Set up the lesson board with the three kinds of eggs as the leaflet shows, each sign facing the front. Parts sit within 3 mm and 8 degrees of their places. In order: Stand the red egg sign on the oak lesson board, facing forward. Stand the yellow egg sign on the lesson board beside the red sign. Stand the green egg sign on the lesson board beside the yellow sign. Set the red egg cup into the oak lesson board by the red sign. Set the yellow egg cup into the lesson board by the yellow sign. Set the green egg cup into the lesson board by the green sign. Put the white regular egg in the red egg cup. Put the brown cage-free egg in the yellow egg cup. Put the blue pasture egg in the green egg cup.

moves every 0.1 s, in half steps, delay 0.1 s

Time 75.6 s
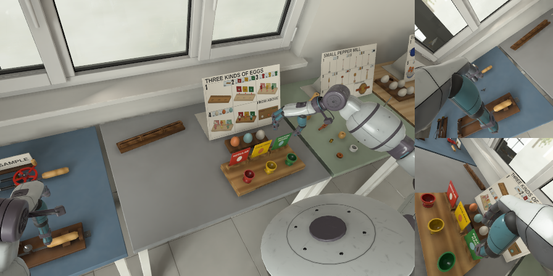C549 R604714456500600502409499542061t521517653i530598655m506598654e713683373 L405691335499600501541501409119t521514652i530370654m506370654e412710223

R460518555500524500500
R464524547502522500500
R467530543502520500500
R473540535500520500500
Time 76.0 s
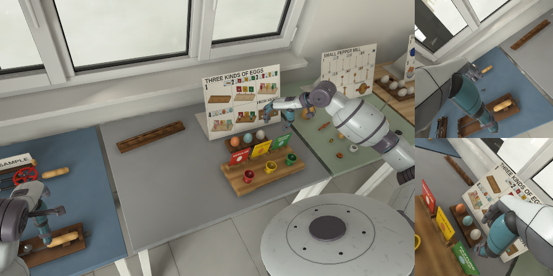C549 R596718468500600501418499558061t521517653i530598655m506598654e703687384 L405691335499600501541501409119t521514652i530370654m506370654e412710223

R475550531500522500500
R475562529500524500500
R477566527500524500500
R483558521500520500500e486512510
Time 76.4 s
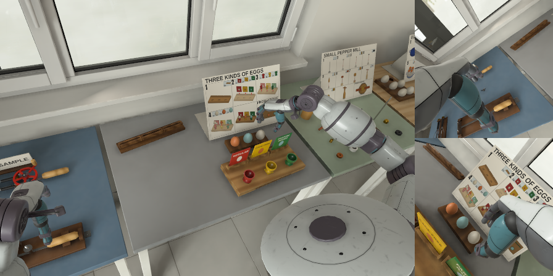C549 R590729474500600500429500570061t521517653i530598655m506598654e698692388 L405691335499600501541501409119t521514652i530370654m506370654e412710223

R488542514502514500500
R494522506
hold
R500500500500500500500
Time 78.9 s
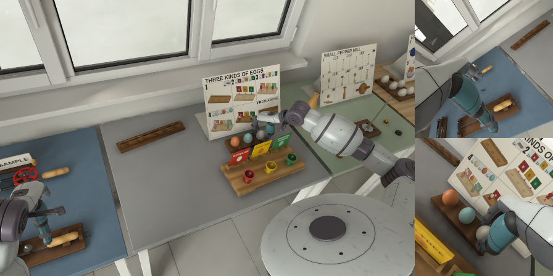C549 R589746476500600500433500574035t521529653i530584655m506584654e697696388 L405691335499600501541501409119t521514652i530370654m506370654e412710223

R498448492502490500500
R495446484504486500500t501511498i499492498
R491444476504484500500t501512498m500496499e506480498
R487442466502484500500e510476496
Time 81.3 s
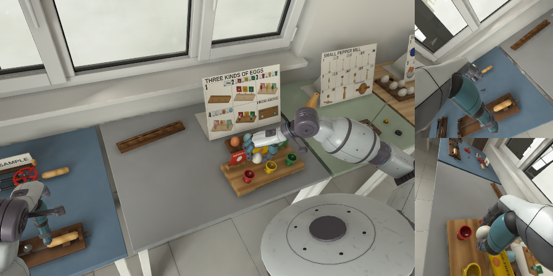C549 R570724417500600502401500514035t521529653i530584655m506584654e703690384 L405691335499600501541501409119t521514652i530370654m506370654e412710223

R481538469496486500500
R489522482498492500500
hold
R500502498
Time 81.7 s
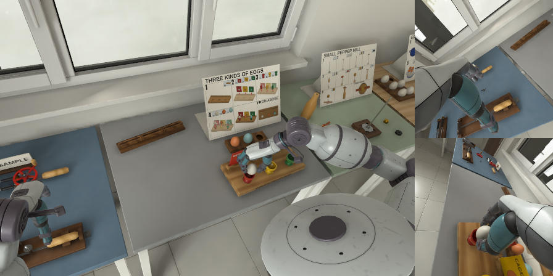C549 R567731411500600500400500506035t521529653i530584655m506584654e701692385 L405691335499600501541501409119t521514652i530370654m506370654e412710223

hold
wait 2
R500504500
R498508500
R498512500
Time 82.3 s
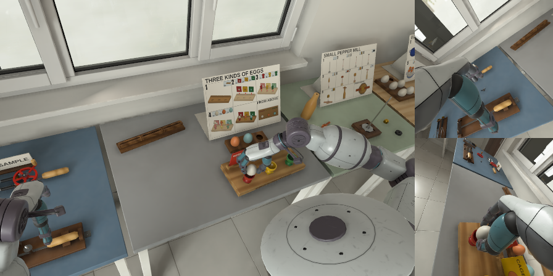C549 R567731411500600500400500506035t521529653i530584655m506584654e701693385 L405691335499600501541501409119t521514652i530370654m506370654e412710223

R500512500
R500510500
R500510500
R500510500
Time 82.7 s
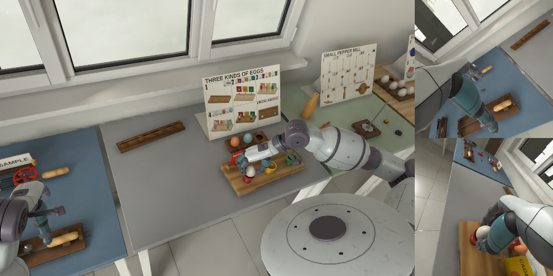C549 R567734411500600500400500506035t521529653i530584655m506584654e701693385 L405691335499600501541501409119t521514652i530370654m506370654e412710223

R500512500
R500512500
R500512500
hold
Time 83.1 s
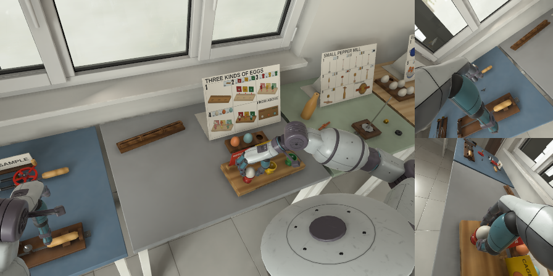C549 R567736411500600500400500506035t521529653i530584655m506584654e702694384 L405691335499600501541501409119t521514652i530370654m506370654e412710223

R500500500
hold
hold
hold
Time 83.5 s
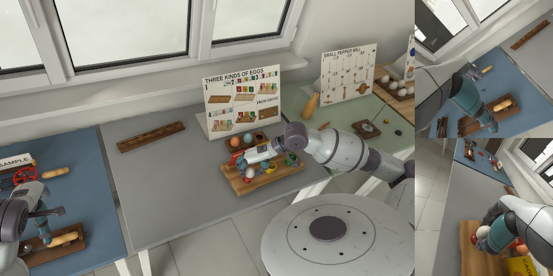C549 R567736411500600500400500506035t521529653i530584655m506584654e701694384 L405691335499600501541501409119t521514652i530370654m506370654e412711223

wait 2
Rt501508499i500494499m500498500
Rt500502500i500498500m500499500
Rt500499500i500501500m500501500
hold
Rt500499500i500501500m500501500
Ri500501500m500501500
Rt500497500i500503500m500504500
Rt500493500i500509500m500509500
Rt500491500i500511500m500511500
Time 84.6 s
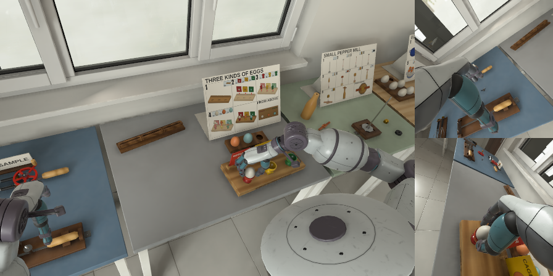C549 R567736411500600500400500506042t521526653i530588655m506588655e701694384 L405691335499600501541501409119t521514652i530370654m506370654e412710223

Rt500492500i500510500m500509500
Rt500496500
Ri500502500
Rm500501500
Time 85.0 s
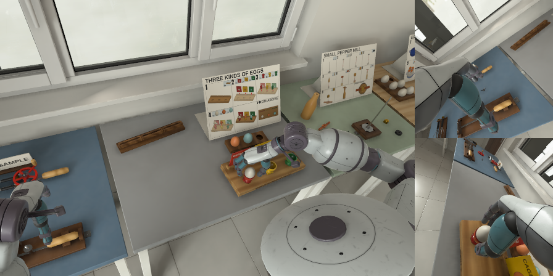C549 R567736411500600500400500506061t521517653i530599655m506598655e701694384 L405691335499600501541501409119t521514652i530370654m506370654e412710223

hold
R500494500
R500476500
R500458500
R500448502500502502500
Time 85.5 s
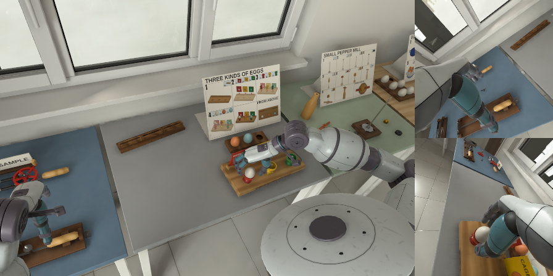C549 R567732411500600500400500506062t521517653i530599655m506599655e701693385 L405691335499600501541501409119t521514652i530370654m506370654e412710223

R500448506500502502500
R498450514502504504500
R495454522502504504500
R493460532502504502500
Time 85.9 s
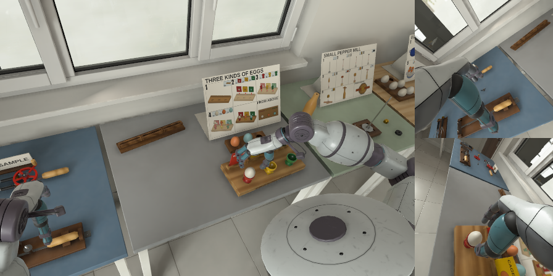C549 R566722414498600501400497508062t521517653i530599655m506599655e701691386 L405691335499600501541501409119t521514652i530370654m506370654e412710223

R489464540502506502500
R486472552502506502500e479496521
R484478563502508502500e471496525
R480484571502508500500e467502529
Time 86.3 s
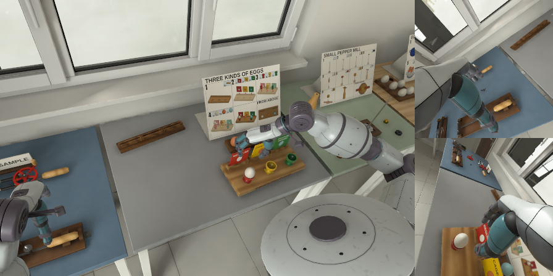C549 R564715424496600503401496512062t521517653i530599655m506599655e696690390 L405691335499600501541501409119t521514652i530370654m506370654e412710223

R478492575500508500500e461508531
R478500575500508500500e461508529
R482510571500508498500
R484520565500508498500
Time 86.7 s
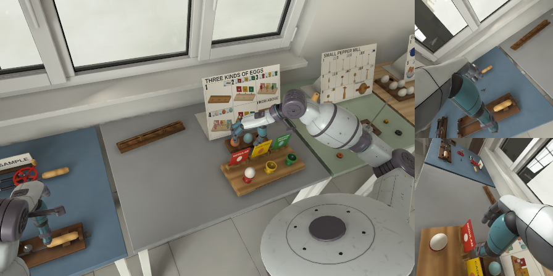C549 R559715439497600502402497518062t521517653i530599655m506599655e688692396 L405691335499600501541501409119t521514652i530370654m506370654e411710223

R486528560500510498500
R490542560500510498500
R492552562500510498500
R494566564498510498500
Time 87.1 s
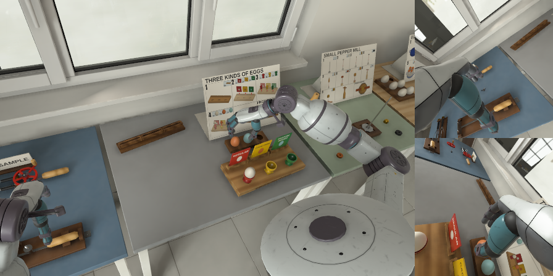C549 R557723451499600501403499524062t521517653i530599655m506599655e682696399 L405691335499600501541501409119t521514652i530370654m506370654e412710223

R496568560498512498500e480518509
R498556548500510498500
R499538532
R500518514502502500500
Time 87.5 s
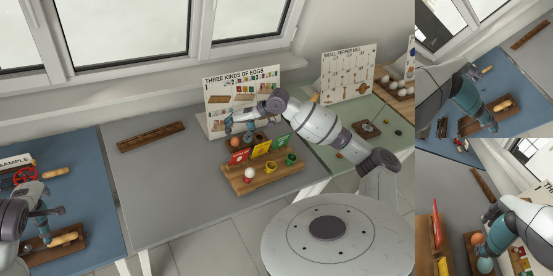C549 R557734461500600499405500530062t521517653i530599655m506599655e678699401 L405691335499600501541501409119t521514652i530370654m506370654e412710223

hold
hold
hold
R500504500i500499500m500499500
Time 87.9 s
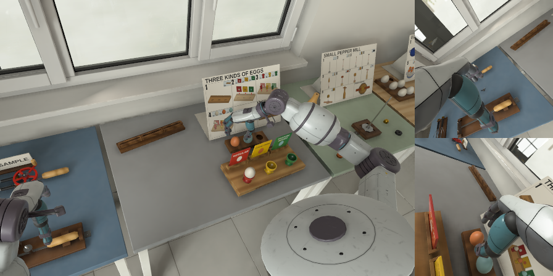C549 R557735462500600500405500530062t521517653i530599655m506599655e678699401 L405691335499600501541501409119t521514652i530370654m506370654e412710223

R500516500t500504500i500496500m500496500
R500532500t500505500i500495500m500495500
R500546500t500505500i500494500m500495500
R500552500t500504500i500494500m500495500
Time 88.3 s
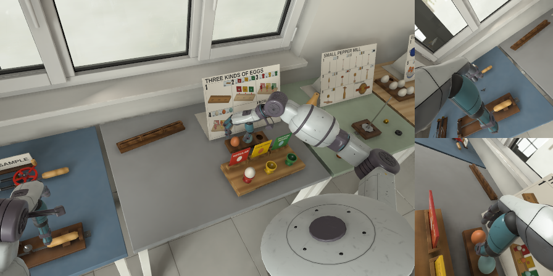C549 R557739462500600500405500530054t521521653i530595655m506595655e679701400 L405691335499600501541501409119t521514652i530370654m506370654e412710223

R500544500t500504500i500494500m500495500
R500530500t500504500i500494500m500495500
R500516500t500504500i500494500m500495500
Rt500505500i500493500m500495500
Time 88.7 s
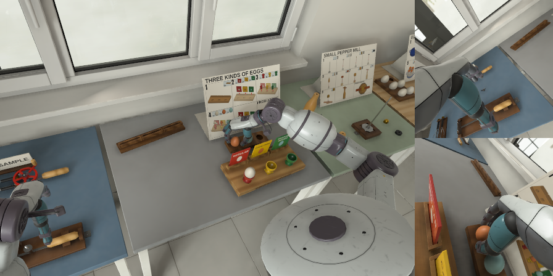C549 R557747462500600500405500530042t521526653i530587655m506588655e679704399 L405691335499600501541501409119t521514652i530370654m506370654e412710223

Rt500505500i500499500m500495500
Rt500505500m500495500
Rt500500499m500498500
Rt500505499i500493499m500499499
